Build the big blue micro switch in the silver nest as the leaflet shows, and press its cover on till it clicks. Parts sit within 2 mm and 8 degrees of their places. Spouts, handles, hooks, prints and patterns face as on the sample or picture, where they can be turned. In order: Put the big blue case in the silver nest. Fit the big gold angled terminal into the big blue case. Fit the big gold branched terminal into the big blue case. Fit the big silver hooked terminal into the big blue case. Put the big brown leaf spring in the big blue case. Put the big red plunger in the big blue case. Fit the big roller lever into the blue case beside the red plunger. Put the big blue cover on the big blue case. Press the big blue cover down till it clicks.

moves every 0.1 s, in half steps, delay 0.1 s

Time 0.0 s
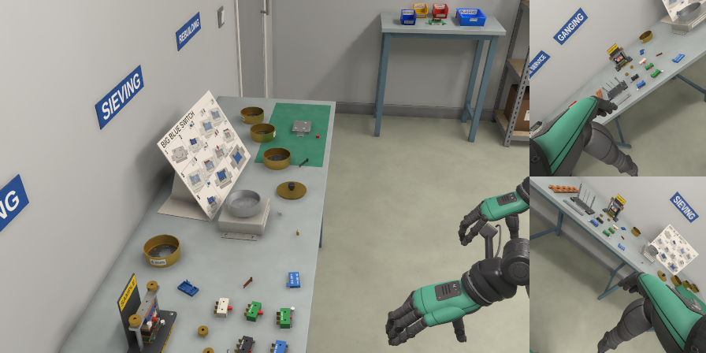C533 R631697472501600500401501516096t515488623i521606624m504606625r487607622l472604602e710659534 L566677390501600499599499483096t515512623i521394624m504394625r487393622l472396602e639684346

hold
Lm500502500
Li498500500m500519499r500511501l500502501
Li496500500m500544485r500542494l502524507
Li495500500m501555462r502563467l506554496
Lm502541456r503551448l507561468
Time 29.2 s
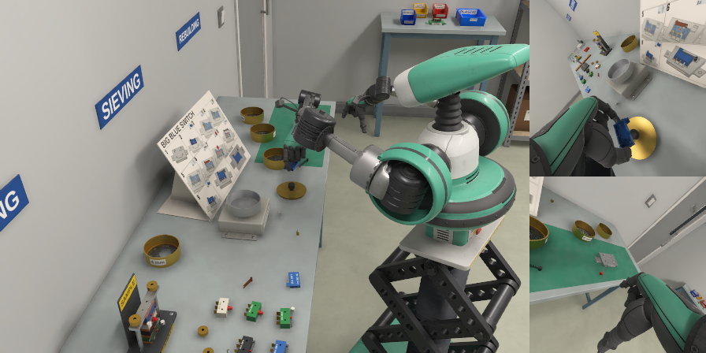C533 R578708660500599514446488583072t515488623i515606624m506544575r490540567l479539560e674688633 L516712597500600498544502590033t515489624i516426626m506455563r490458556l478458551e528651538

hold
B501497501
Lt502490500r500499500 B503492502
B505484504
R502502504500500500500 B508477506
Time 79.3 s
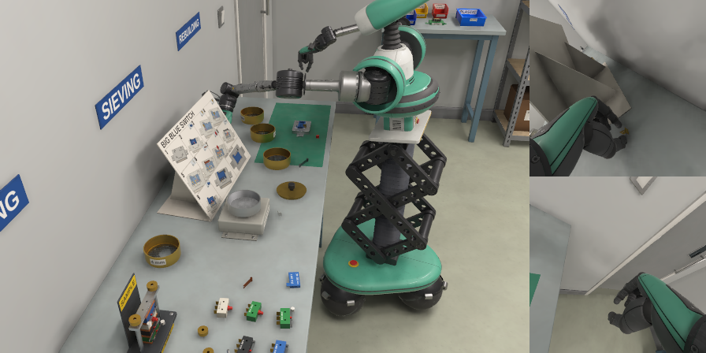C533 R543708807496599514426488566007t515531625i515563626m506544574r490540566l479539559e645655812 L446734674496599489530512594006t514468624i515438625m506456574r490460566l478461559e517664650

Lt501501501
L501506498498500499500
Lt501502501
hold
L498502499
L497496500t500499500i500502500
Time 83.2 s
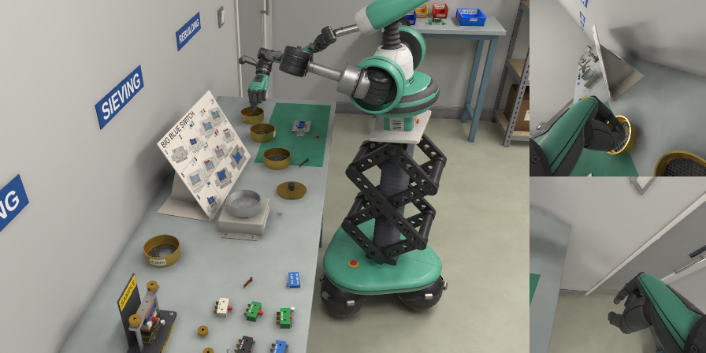C533 R543708808496599514426488566007t515531625i515563626m506544574r490540566l479539559e645655812 L485711712495599488530512595000t515458624i517447625m507455563r490458556l478458551e522648665

L528496526e513492525
L509498508501500498500
hold
hold
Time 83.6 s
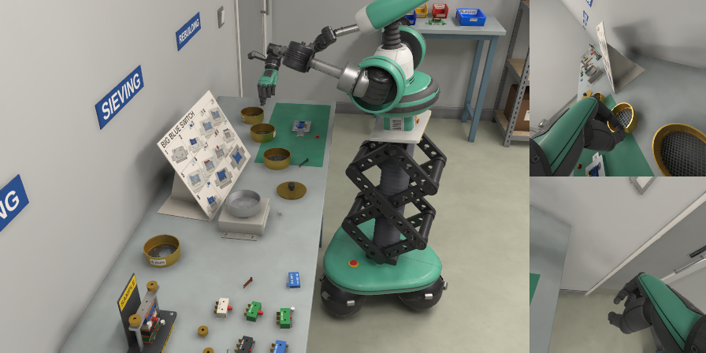C533 R543708808496599514426488566007t515531625i515563626m506544574r490540566l479539559e645655812 L492709719495599488529513595000t515458624i517447625m507455563r490458556l478458551e525647671

L500500500
B497497503
B492491508
B485484514
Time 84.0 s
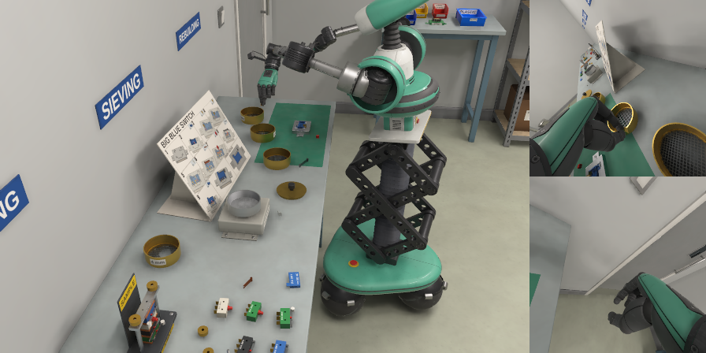C533 R542709807496599514425488565007t515531625i515563626m506544574r490540566l479539559e645655812 L492710719496599489529512595000t515458624i517447625m507455563r490458556l478458551e526647671

B479478520
B474473524
B471468528
B468465531
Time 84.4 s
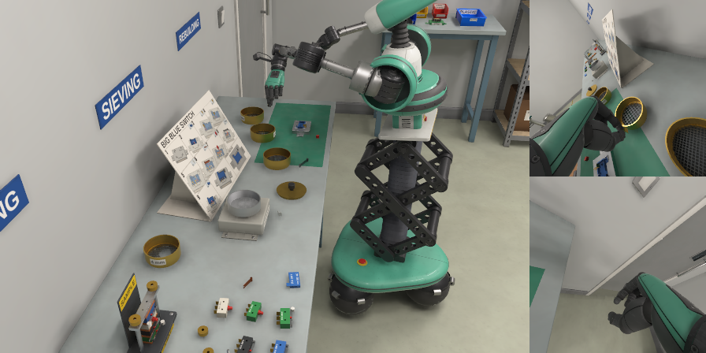C533 R547708807495599514422488561007t515531625i515563626m506544574r490540566l479539559e649655818 L501710716496599489524512596000t515458624i517447625m507455563r490458556l478458551e537647670

B467463534
B466463534
B466463534
B467464532
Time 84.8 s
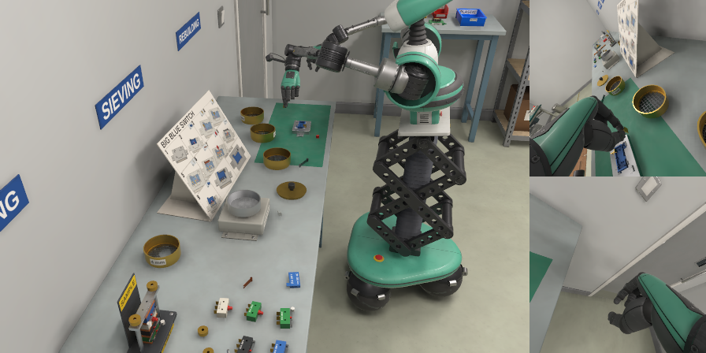C533 R555708808494599513417488554007t515531625i515563626m506544574r490540566l479539559e655655827 L518709713497599488515512598000t515458624i517447625m507455563r490458556l478458551e558647670

B470467529
B474472525
B479477521
B484482516
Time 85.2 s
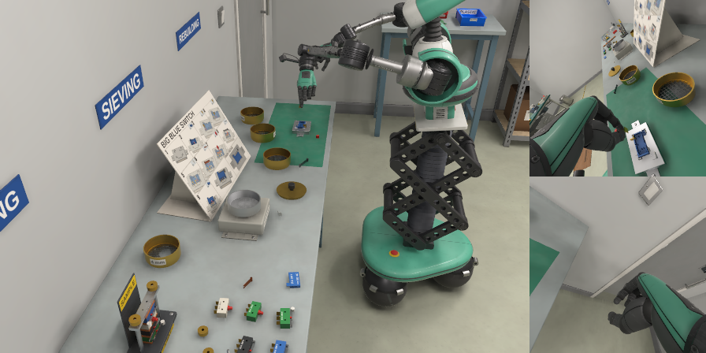C533 R562708809492599512412488546007t515531625i515563626m506544574r490540566l479539559e660655837 L534709711498599488506512599000t515458624i517447625m507455563r490458556l478458551e576647671

B490489511
B495495505
hold
hold
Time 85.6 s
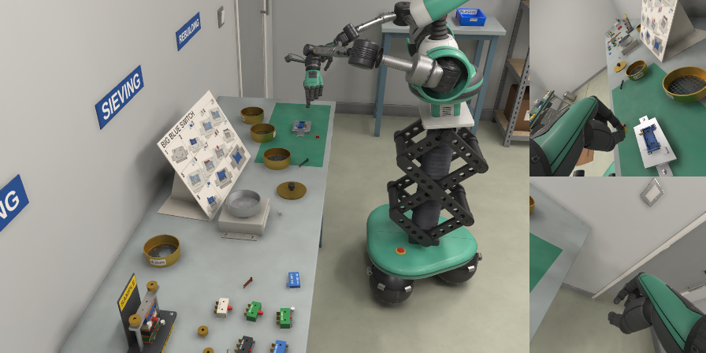C533 R564708810492599512411488543007t515531625i515563626m506544574r490540566l479539559e661655841 L539709711499599488503512599000t515458624i517447625m507455563r490458556l478458551e584647672

hold
hold
hold
R497504479505500504500 L500510500
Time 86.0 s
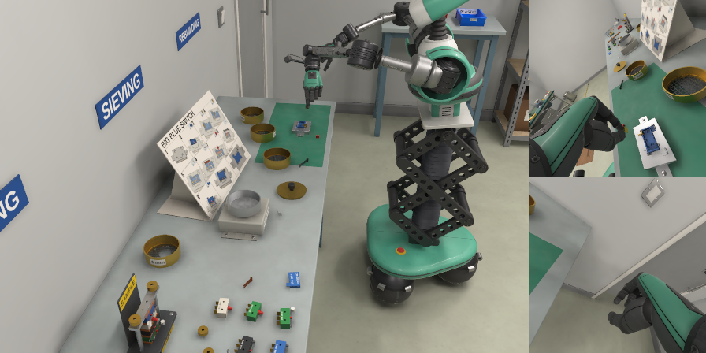C533 R564708809492599512411488543007t515531625i515563626m506544574r490540566l479539559e661655841 L539710710499599488503512599000t515458624i517447625m507455563r490458556l478458551e583647672

R489512451510502506500 L496526499
R481522421515504510500 L494548498
R477526401518504513500e389466455 L494560498
R477530391522504514500 L497558497
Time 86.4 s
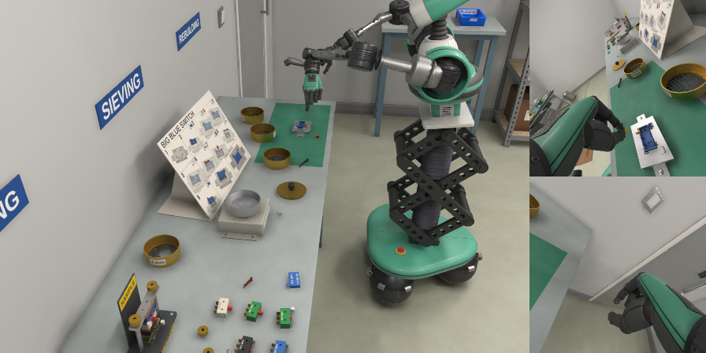C533 R562711801488598518412481544007t515531625i515563626m506544574r490540566l479539559e652652838 L538715710499599488503512599000t515458624i517447625m507455563r490458556l478458551e583650673

R477530391522504514500 L498542499
R477528391521504515500 L500520500
R476530393521504515500e381508390
R477530391522504514500e393514379
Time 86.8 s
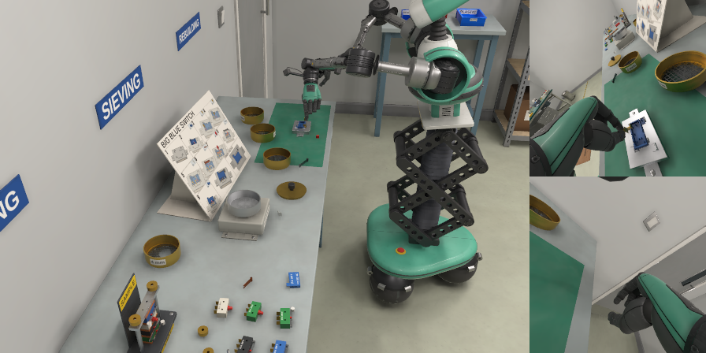C533 R556717779479592534416466542007t515531625i515563626m506544574r490540566l479539559e625649823 L537724710499599488503512599000t515458624i517447625m507455563r490458556l478458551e582655674

R476530390522504514500e408528371
R476532390522504514500e425542370
R478530394521504513500e443544370
R485524413518502510500
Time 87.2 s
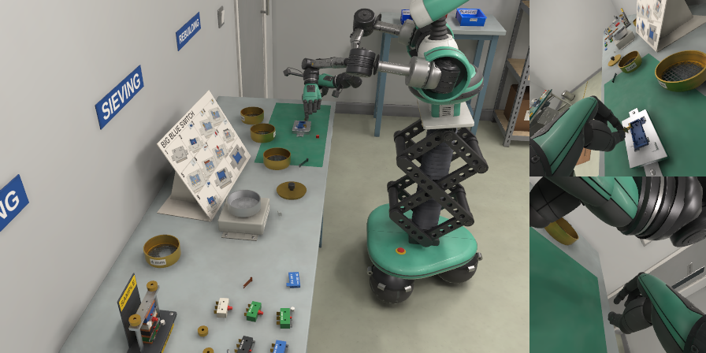C533 R551723758472582549422451538007t515531625i515563626m506544574r490540566l479539559e605654797 L538724710499599488503512599000t515458624i517447625m507455563r490458556l478458551e582655674

R488516437513502509500
R493508468
hold
R500500500500498500500
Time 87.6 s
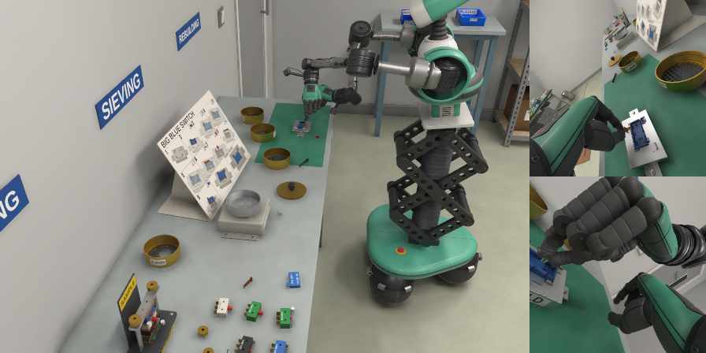C533 R548726744468575558426443534007t515531625i515563626m506544574r490540566l479539559e600661779 L538724710499599488503512599000t515458624i517447625m507455563r490458556l478458551e582655674

R502500501
L500500500500498500500
L499506502500496500500
L498512506499494502500
